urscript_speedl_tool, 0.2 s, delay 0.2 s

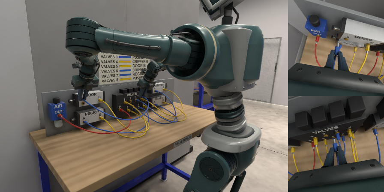R -14 232 1112, -34 87 37, 73 0 68, 13. L -302 190 843, -33 87 36, 74 0 68, 13. Base. Camera 397, 0 21 98, 100 -1 0

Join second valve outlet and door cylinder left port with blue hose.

speedl(in_tool([-0.007, -0.034, 0.042, 0.00, 0.00, 0.00]), a=5) # right
rq_move(254) # right
speedl(in_tool([-0.005, 0.033, 0.038, 0.00, 0.00, 0.00]), a=5) # left
rq_move(255) # left
set_base([0.000, 0.000, 0.00])
